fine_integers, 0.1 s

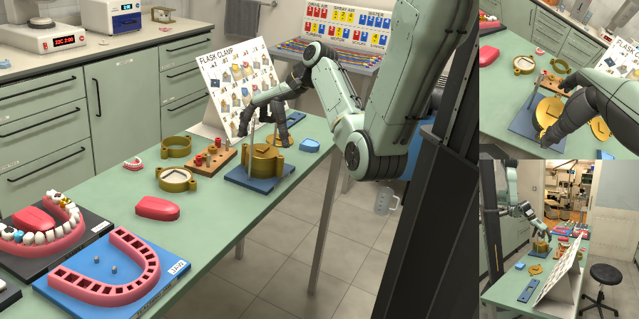R 158 -448 976, 7 14 -99, 63 -78 -7, 115, tips 19 -13 148, 31 124 149, 8 125 150, -13 48 79. Base. Camera 567 557 1489, -28 -83 -48, -95 29 6
15754,-44755,97558,-28540,-10033,-1798,11520,1940,-1294,14750,3083,12403,14949,838,12503,14969,-1347,4847,7922,0,0,0

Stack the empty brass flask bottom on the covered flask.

16586,-44460,99428,-28697,-9795,-1767,10953,1943,-850,14849,3088,12240,14982,839,12170,14970,-1347,4863,7902,5,0,0
